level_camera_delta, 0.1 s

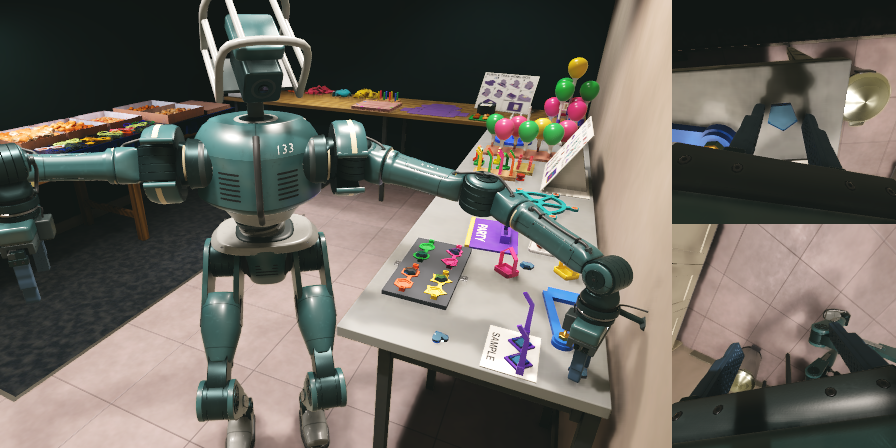R -521 430 687, 0 100 0, -38 0 93, 100. L 477 624 687, 0 100 0, -68 0 -74, 44. Base. Camera 1349, 0 42 91, 100 -1 0

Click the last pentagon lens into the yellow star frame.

R500500500500500500500 L500500500501500500462 B500500500
